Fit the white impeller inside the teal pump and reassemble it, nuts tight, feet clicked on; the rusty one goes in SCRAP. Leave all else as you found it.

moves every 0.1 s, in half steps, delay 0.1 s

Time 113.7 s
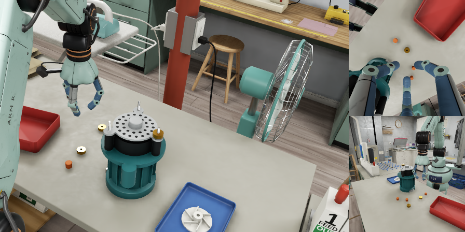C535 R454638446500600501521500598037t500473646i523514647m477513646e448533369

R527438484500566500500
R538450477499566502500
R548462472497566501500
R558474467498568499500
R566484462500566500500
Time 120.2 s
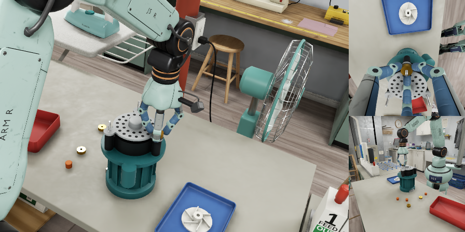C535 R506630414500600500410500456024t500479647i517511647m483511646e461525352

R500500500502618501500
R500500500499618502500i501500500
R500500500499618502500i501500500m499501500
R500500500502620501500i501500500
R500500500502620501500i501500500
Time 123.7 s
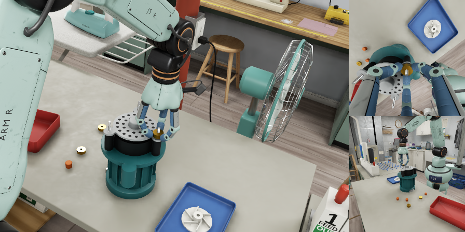C535 R506630413500600500487500401022t500481647i516511647m483509647e461525352

R500500500498380499500i487490493m513494493
R500500500500380500500
R500500500500380500500m513495494
R500498500501380498500i488490493
R500498500500380500500
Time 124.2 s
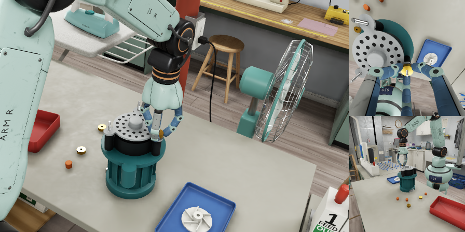C535 R506630413500600500577500436020t500482647i516510647m484508646e461525352

R500500500500380500500
R500500500498380499500
R500498500499380497500
R499500502500380500500
R499500502500382500500
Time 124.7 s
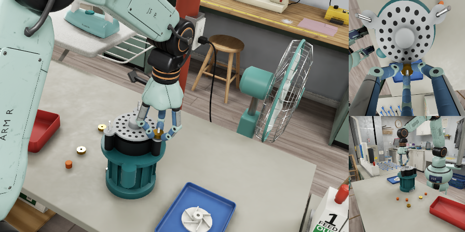C535 R507630413500600500586500551020t500482646i516510647m484509647e461525352

R499498502500380500500i488489493m514496494
R497498501499378497500
R498500499499380497500
R498500499500380500500
R498498499500380500500
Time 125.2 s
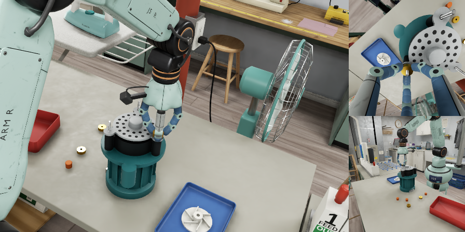C535 R507630413500600500493500600020t500482647i516510647m484509647e461525352

R498498499498380499500
R498500499498380499500
R498500499500380500500
R498498499500380500500
R499498497499380497500
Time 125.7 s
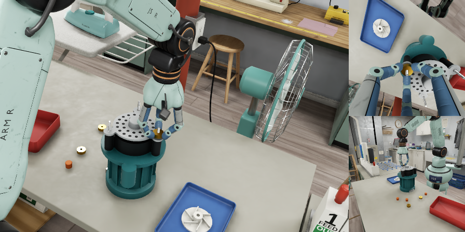C535 R507630414500600500407500537020t500482647i516510647m484509647e461525352

R499500497499380497500
R499500497500380500500
R501498498500388500500
R501498498500430500500
R501500498500474500500
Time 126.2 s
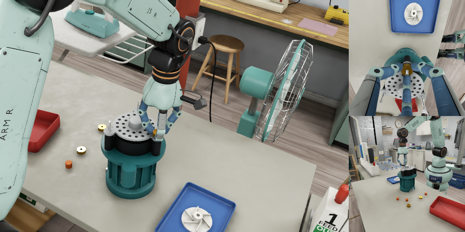C535 R506630414500600500422500438020t500482647i516510647m484509647e461525352

R501500498
hold
Rt500507497i491492495m511497495
R501500498500512500500t500502499i497497499m504499499
R501500498500532500500t500499500i501501500m499501500
R501500498500568500500t500497500i503502500m497502500
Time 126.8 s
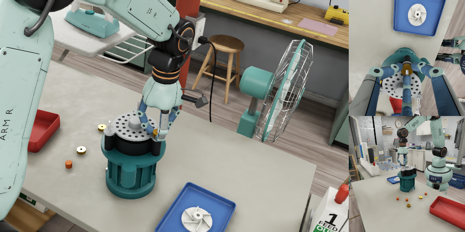C535 R506630414500600500424500435021t500482647i516510647m484509647e461525352

R501500498500602500500t500496500i503502500m496502500
R500500500499618502500
R499500502499618502500m498501500
R499500502500618500500
R500500500500618500500
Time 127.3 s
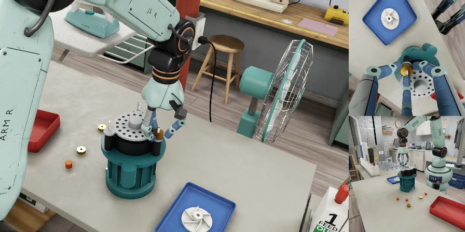C535 R506630414500600500402500520030t500477647i520511647m480511647e461525352

R500500500502620501500
R500500500502618501500
R500500500501618503500
R500500500501618503500
R500500500500618500500
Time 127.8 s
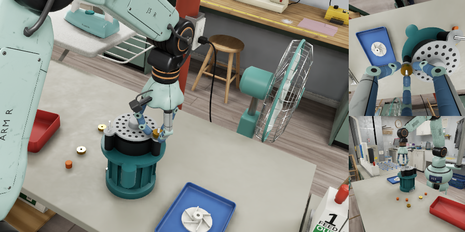C535 R506630414500600500474500596030t500477647i520512647m480512647e461525352

R500500500500618500500
R500500500500618500500
R500500500501618503500
R500500500501620503500
R500500500500618500500
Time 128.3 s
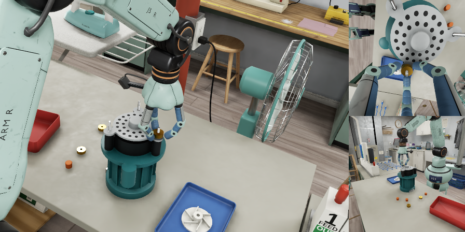C535 R506630414500600500575500567030t500477647i520512647m480512647e461525352

R500500500500620500500
R500500500502618501500
R500500500502620501500
R500500500500620500500
R500500500500618500500
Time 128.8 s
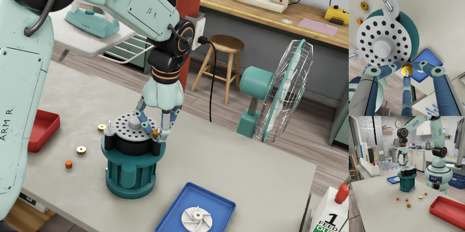C535 R506630414500600500593500462030t500477647i520512647m480512647e461525352

R500500500502618501500
R500500500502618501500
R500500500499620502500
R500500500499620502500
R500500500500612500500
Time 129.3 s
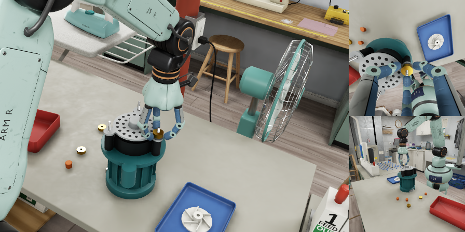C535 R506630414500600500508500400030t500477647i520512647m480512647e461525352

R500500500500570500500
hold
R500500500500504500500
hold
hold
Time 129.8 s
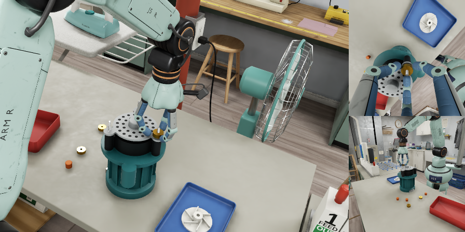C535 R506630414500600500456500410030t500477647i520512647m480512647e461525352

R500500500500496500500t500506500i495497500m505497500
R500500500500494500500
R500500500500492500500t500506500i494497500m505497500
R501500498500480500500t500501499i499499499m505497499
R501500498500442500500t500505498i495496497m504498498
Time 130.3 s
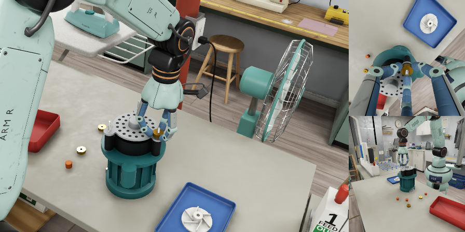C535 R506630414500600500460500409023t500480648i517510648m483510647e461525352

R500500500500404500500t500509496i491494495m509496495
R500500500501384498500t500511496i489493495m511495495
R500500500501382498500t500511495i488492494m512495494
R498498499498380499500t500511495i487492493m513494493
R501498498498380499500i487491493m514494493
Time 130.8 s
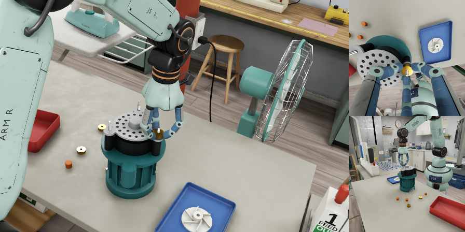C535 R506630414500600500531500405021t500481647i516510647m484508647e461525352

R501498498500380500500t500511495
R501498498500380500500
R500498500500382500500
R500498500500380500500
R500498500501380498500
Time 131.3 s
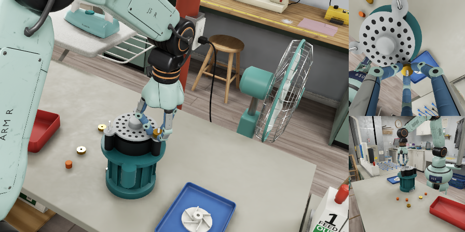C535 R506630414500600500600500497020t500482647i516509647m484509647e461525352

R500498500501380498500
R500498500498380499500
R500498500498382499500
R500498500500382500500
R500498500501380498500
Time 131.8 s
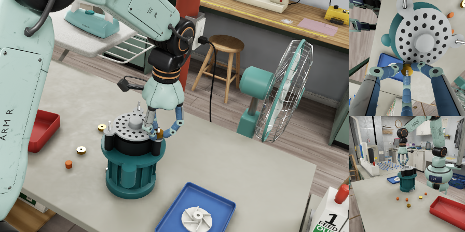C535 R506630413500600500556500583020t500482647i516509647m484509647e461525352

R500498500501380498500
R500498500498380499500
R500498500498380499500
R498498499501382498500
R498498499501380498500
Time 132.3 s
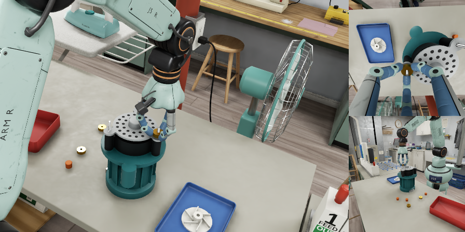C535 R507630413500600500441500581020t500482647i516509647m484509647e461525352

R498498499498380499500
R498498499498380499500
R498498499500380500500
R498498499500380500500
R498498499501388498500
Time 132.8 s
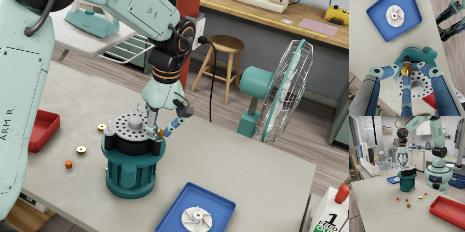C535 R507630414500600500402500482020t500481647i516509647m484509647e461525352

R498498499501430498500
R498498499500474500500
hold
hold
R498498499500514500500t500508496i490494495m511495495
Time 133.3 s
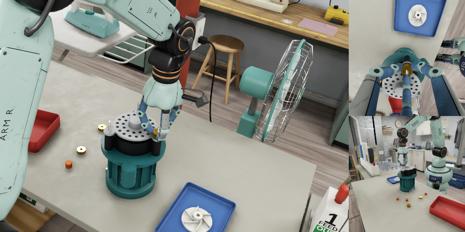C535 R507630414500600500425500433020t500481647i516509647m484509647e461525352

R498498499500534500500t500503499i497498499m504498499
R500498500500568500500t500499500i501501500m499500500
R500498500500600500500t500497500i502503500m497501500
R500500500500616500500t500496500i503503500m496501500
R500500500501620503500
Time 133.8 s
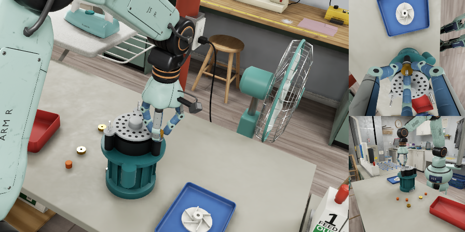C535 R507630414500600500406500465024t500480647i518509647m483510647e461525352

R500500500501620503500
R500500500500618500500i501501499m499501499
R500500500500618500500i500500499
R500500500502618501500
R500500500501620503500
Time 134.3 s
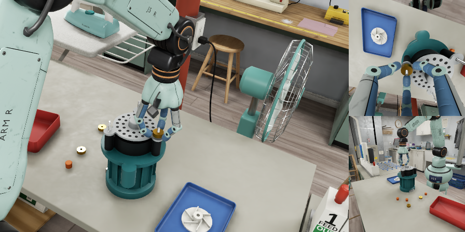C535 R506630414500600500435500576030t500476647i520511647m480511646e461525352

R500500500499620502500
R500500500499620502500t500501499
R500500500500618500500
R501500498500618500500
R500500500502620501500
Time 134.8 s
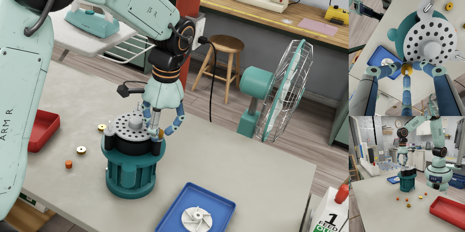C535 R506629414500600500538500592030t500477646i520511646m480511646e461525352

R500500500502620501500
R500500500502618501500
R500500500500620500500
R500500500499620502500
R500500500501620503500
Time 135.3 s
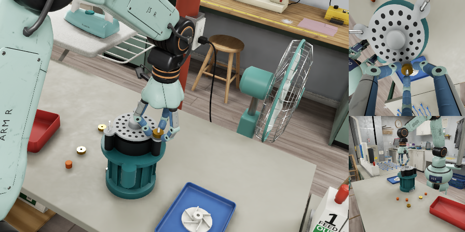C535 R506630413500600500600500507030t500477646i520511646m480512646e461525352

R500500500502618501500
R500500500500618500500
R500500500500618500500
R500500500500618500500
R500500500500618500500
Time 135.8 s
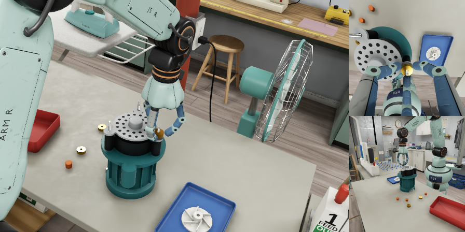C535 R506630414500600500550500413030t500477646i520511646m480512646e461525352

R500500500502620501500
R500500500502612501500
R500500500500570500500
hold
R500500500500504500500
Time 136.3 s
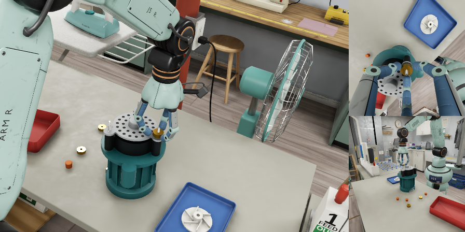C535 R507630413500600500458500409030t500477646i520511646m480512646e461525352

R500500500
Rt500504500i496498500m504498500
R500500500500498500500
R500500500500494500500t500504500i496498500
R500500500500490500500t500499500i498499500m504498500
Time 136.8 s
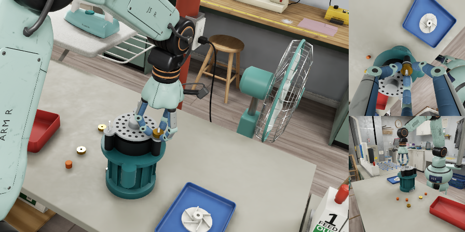C535 R507630413500600500457500410026t500479646i519510647m481511646e461525352

R500500500500480500500i500500499m501499500
R500500500500444500500t500504498i495497497m504498498
R500500500498404499500t500508497i491494496m508496496
R500500500498384499500t500507498i492495497m507497497
R500500500500380500500t500507498i492495497m508497496
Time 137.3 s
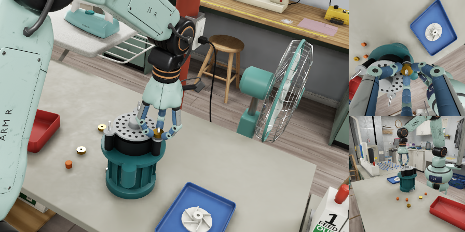C535 R507630414500600500487500401022t500480646i516510646m483509646e461525352

R500500500500380500500t500508497i491494496m510496495
R500500500500380500500i490493495m511495495
R500500500500380500500t500510496i489492494m512495494
R500500500500380500500t500509496
R500500500499380497500
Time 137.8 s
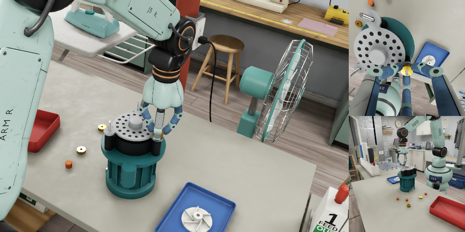C535 R506630414500600500589500454021t500481646i515510646m484508646e461525352

R500500500499380497500
R500500500500378500500
R500500500500380500500
R500500500498380499500
R500500500498380499500
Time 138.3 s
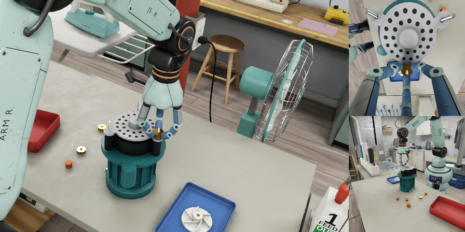C535 R506630414500600500586500551021t500482646i515510646m484508646e461525352

R502500501500380500500
R500500500500380500500
R500500500501380498500
R500502500499380497500
R500500500498380499500
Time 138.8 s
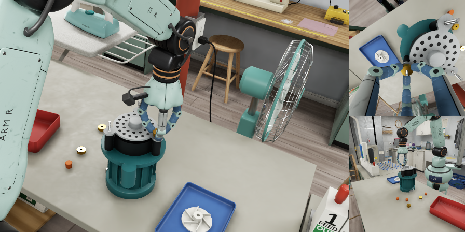C535 R507629413500600500481500598021t500481646i515510646m484508646e461525352

R499500502498380499500
R500502500500380500500
R500500500500380500500
R500500500500382500500
R500502500501382498500
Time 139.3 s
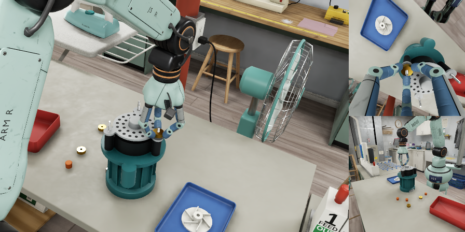C535 R507629414500600500403500525020t500481646i515510646m484508646e461525352

R500502500501380498500m513496494
R500500500498388499500
R500502500500428500500
R498502499500474500500
hold
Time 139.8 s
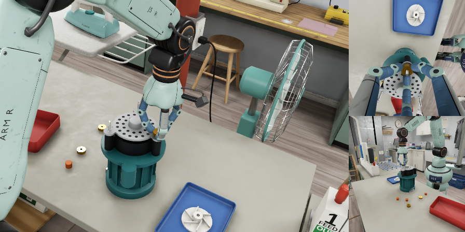C535 R507630414500600500424500435020t500482646i515510646m484509646e461525352

hold
R500500500500514500500t500505498i494497497m506498497
R500500500500534500500t500499500i499500500m500500501
R500502500502568501500t500498500i502501500m498501500
R500502500502600501500t500497500i502502500m497501500
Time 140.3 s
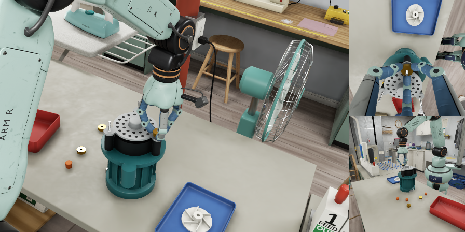C535 R507629414500600500418500443022t500481646i517509646m484510646e461525352

R500500500500616500500
R500500500500620500500
R500500500502620501500
R500500500502620501500i501500500
R502500501499618502500t500499500m499501500
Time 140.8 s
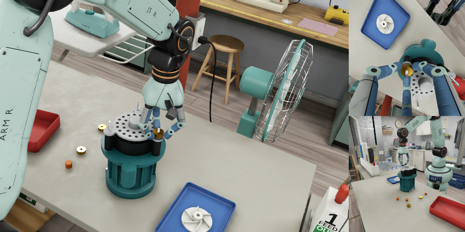C535 R507630413500600500409500541028t500478646i518511646m481511646e461525352

R501500503499616502500i501500500
R500500500502616501500
R498500499502620501500
R500500500500618500500
R502500501499618502500
